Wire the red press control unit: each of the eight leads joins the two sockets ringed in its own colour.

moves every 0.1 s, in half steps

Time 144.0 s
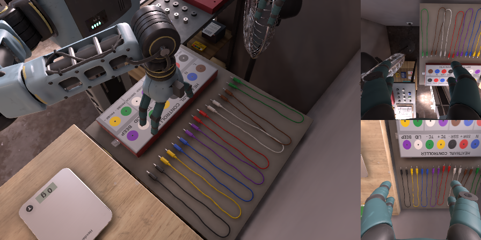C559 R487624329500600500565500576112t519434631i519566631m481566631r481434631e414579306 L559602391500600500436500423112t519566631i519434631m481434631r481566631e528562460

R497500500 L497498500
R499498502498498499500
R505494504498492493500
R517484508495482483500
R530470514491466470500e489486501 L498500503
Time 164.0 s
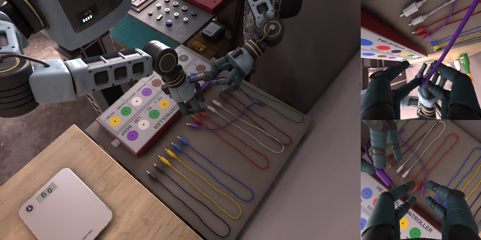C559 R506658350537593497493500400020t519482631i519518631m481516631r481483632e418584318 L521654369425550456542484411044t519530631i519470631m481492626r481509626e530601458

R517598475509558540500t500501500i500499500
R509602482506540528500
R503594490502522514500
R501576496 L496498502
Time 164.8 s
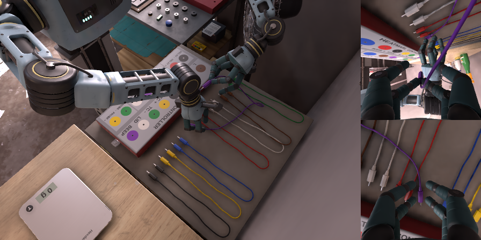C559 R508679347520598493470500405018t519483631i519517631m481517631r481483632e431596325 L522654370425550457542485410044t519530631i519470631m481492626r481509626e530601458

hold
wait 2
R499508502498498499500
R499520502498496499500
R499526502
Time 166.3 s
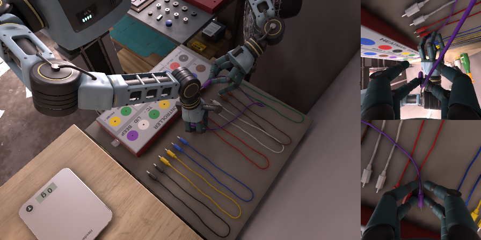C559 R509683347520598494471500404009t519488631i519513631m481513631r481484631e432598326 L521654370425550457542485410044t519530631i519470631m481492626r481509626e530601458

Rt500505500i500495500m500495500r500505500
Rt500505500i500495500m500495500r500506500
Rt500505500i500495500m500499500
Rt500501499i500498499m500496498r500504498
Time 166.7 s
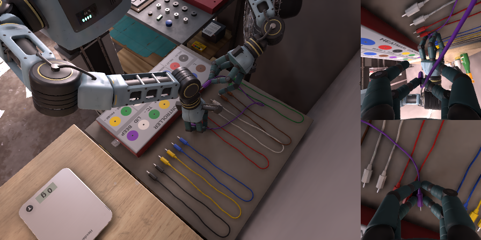C559 R509683347520598494471500404000t519493631i519508631m481511632r481485632e432598326 L521654370425550457542485410044t519530631i519470631m481492626r481509626e530601458

Rt500504497i500493496m500491496r500509496
Rt500503498i500494497m500492497 L497498500501502498500
Rt500502499i500497498m500495498r500507498 L484490510503506487500
L470478522507512472500e501448524
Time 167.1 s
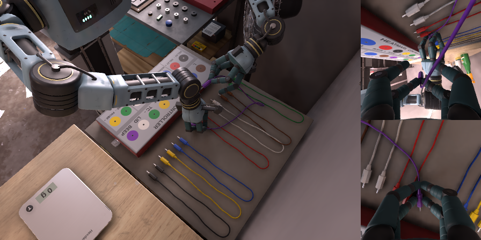C559 R509683347520598494471500404000t519494630i519507630m481509631r481485631e432598326 L521654370425551458540484410044t519530631i519470631m481492626r481509626e530600458

R496498499 L449464538512520453500e499416540
R496488499 L431454547516526438500e493398538
R496466499 L408454547518530430500e483386527
R496440502498496496500 L389456539519532425500e472380503
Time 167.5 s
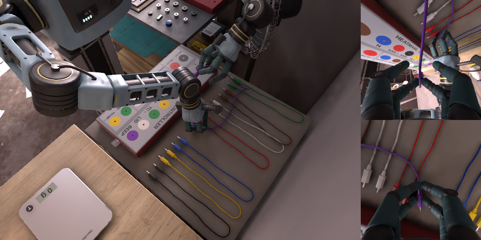C559 R509682347520598494471500404000t519494630i519507630m481510631r481486631e431597325 L512648377440575471524482405044t519530631i519470631m481492626r481509626e529585465

R496414512497480485500 L366464526517532424500e458374466
R495398522495462471500 L351472514517532424500e438368427
R493402531492442458500 L339482502517532427500
R491412537489432450500e432462461 L338494498518530430500
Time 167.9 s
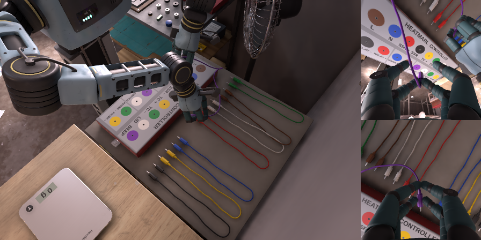C559 R509667350534594496488500401000t519494630i519507630m481510631r481486631e425589321 L489644380474596488499487401044t519530631i519470631m481492626r481509626e520563456

R489426540488426447500e426474461 L353518495516526438500
R490434541490426446500e426486464 L377542497512522450500
R491446537490434451500 L420572500507514469500
R493458531491446460500 L459588503
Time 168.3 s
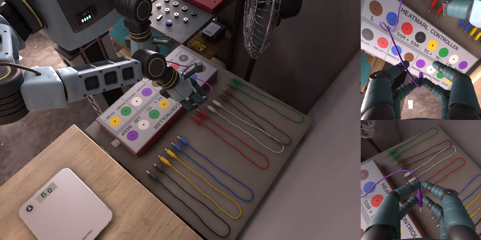C559 R508656355557582507524492403000t519494630i519507630m481510631r481486631e413585315 L470647379503600497484497401044t519530631i519470631m481492626r481509626e500551434

R497474520496464473500 L488586503
L499572504
L502544504500500500500
R499498504
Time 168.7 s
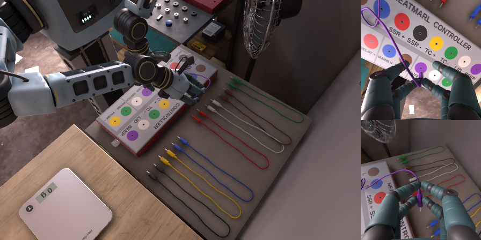C559 R508651358566573518541485410000t519494630i519507630m481510631r481486631e408586313 L467661379506600497482499402044t519530631i519470631m481492626r481509626e497555426

hold
hold
L499500502
hold
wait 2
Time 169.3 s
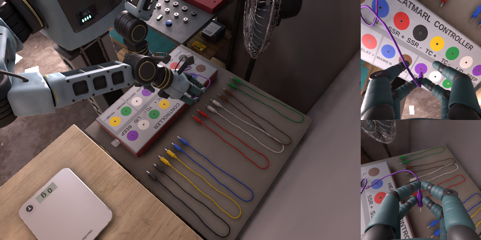C559 R507651359566573518541485410000t519494630i519507630m481510631r481486631e408586313 L467663379507600498482499402044t519530631i519470631m481492626r481509626e497555425

R500500503 L500500503
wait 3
L499506502500500497500
L500512500502500494500
L500514500
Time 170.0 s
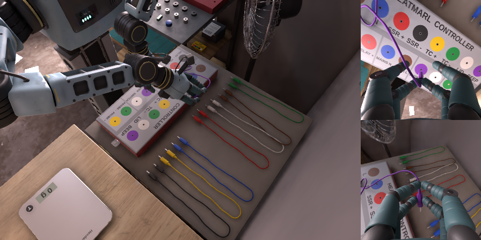C559 R508652359566573518541485410000t519494630i519507630m481510631r481486631e409586313 L467664379508600498482499402044t519530631i519470631m481492626r481509626e496556425

L500512500
L499510502
L500510503
hold
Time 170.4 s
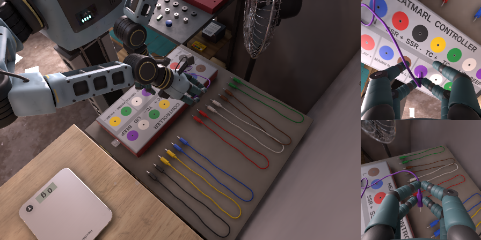C559 R508652358566573518541485410000t519494630i519507630m481510631r481486631e409586313 L467665379509600499482500402044t519530631i519470631m481492626r481509626e495557423

hold
hold
L499508502
L499514502
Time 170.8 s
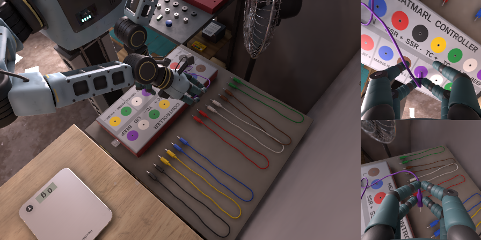C559 R508651359566573518541485410000t519494630i519507630m481510631r481486631e409586313 L467666379509600499482500402044t519530631i519470631m481492626r481508626e495557423

L499520502
L500522503
L500524503
L500524503
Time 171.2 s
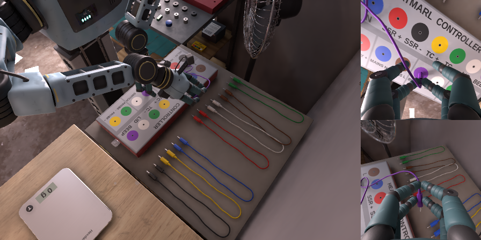C559 R508651359566573518541485410000t519494630i519507630m481510631r481486631e409586313 L467669379509600499482500402044t519530631i519470631m481492626r481508626e495558421

L500518503
hold
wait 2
L500508503
L500502503
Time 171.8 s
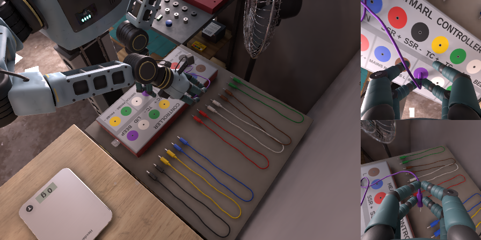C559 R508652359566573518541485410000t519494630i519507630m481510631r481486631e409586313 L467669379508600499482500402044t519530631i519470631m481492624r481508625e495559421

L500498503
L499496502
L499496502
hold
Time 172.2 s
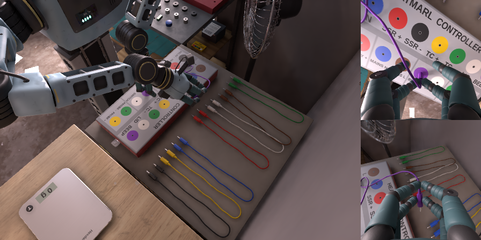C559 R508652359566573518541485410000t519494630i519507630m481510631r481486631e409586313 L467669379509600499482500402044t519530631i519470631m481492625r481508625e495558421

hold
hold
Lm500489500r500511500
Lm500487502r500513502
Lm500482505r500518505
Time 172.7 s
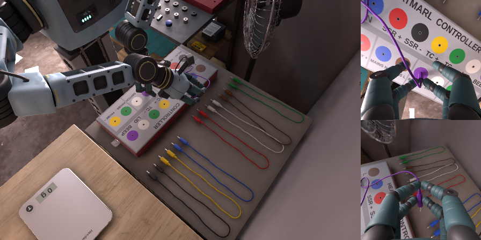C559 R508651359566573518541485410000t519494630i519507630m481510631r481486631e409586313 L467669379509600499482500402044t519530631i519470631m481489625r481511625e494558421

Lm500480504r500520504
Lm500480503r500520503
Lm500479501r500521501
Lm500483501r500516501
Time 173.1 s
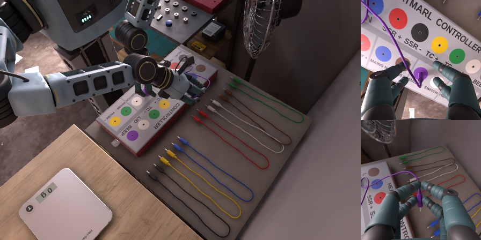C559 R508651359566573518541485410000t519494630i519507630m481510631r481486631e409586313 L467669379509600499482500402044t519530631i519470631m481463630r481537630e494558421

Lm500488501r500512501
hold
hold
hold
hold
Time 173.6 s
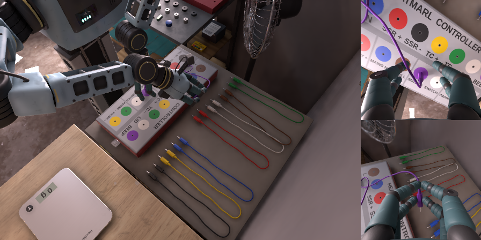C559 R508651359566573518541485410000t519494630i519507630m481510631r481486631e409586313 L467669379509600499482500402044t519530631i519470631m481451631r481549631e494558421

L499472504t500518500i500482500r500499500
L499440504t500521500i500479500m500498500r500502500
L501400506
L508378512499498504500e527454578
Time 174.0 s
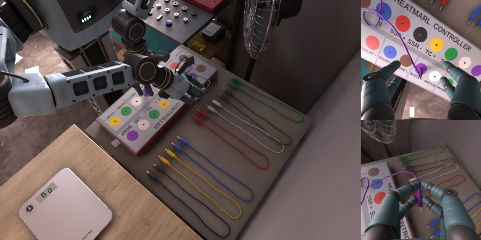C559 R508652358566573518541485410000t519494630i519507630m481510631r481486631e409586313 L468658379509600498482500402082t519550631i519452632m481450631r481550631e496555426

L537392543496494515500t500502500
L570422576493488531500
L600458596489482545500
L618482592488478557500e631590710
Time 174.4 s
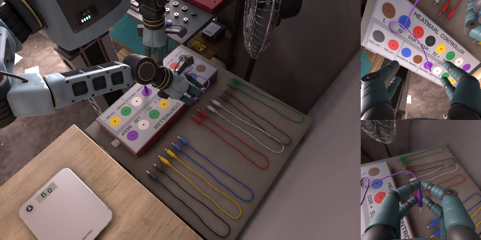C559 R507651358566573518541485410000t519494630i519507630m481510631r481486631e409586313 L479645390492599493490493401085t519551631i519450631m481450631r481550631e509551449

L630496555486474566500e618642689
L640506514485472570500e590662641
L642510473485470570500
L639514442485470570500
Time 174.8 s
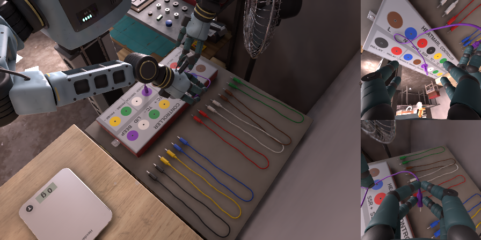C559 R508651359566573518541485410000t519494630i519507630m481510631r481486631e409586313 L501645391456588481510484402085t519551631i519449631m481450631r481550631e526575475

L628514420485470567500
L618514407483470566500
L607518396483472563500
L588524393483472560500
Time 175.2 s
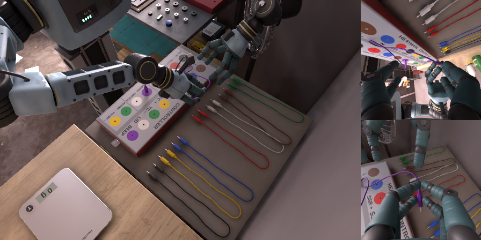C559 R508652359566573518541485410000t519494630i519507630m481510631r481486631e409586313 L520647376431563466532484406085t519551631i519449631m481450631r481550631e530590466

L541534407485478544500
L494538431490486525500
L473528460e494524462
L475514483
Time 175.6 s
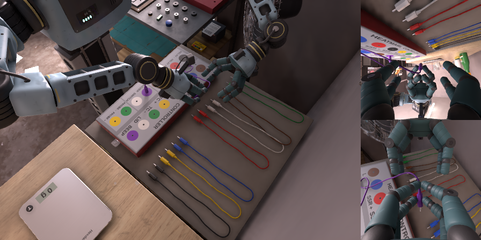C559 R508652359566573518541485410000t519494630i519507630m481510631r481486631e409586313 L521652365425550458541485410085t519551631i519449631m481450631r481550631e529601454

L488504496500498500500
hold
hold
hold
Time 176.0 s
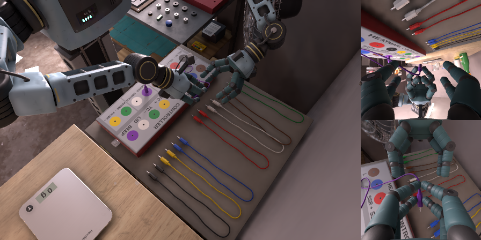C559 R508652359566573518541485410000t519494630i519507630m481510631r481486631e409586313 L521653364425550457541485410085t519551631i519449631m481450631r481550631e529600453

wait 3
L497498500
hold
hold
L473512492t500488500i500511500m500511500r500489500
L454526484
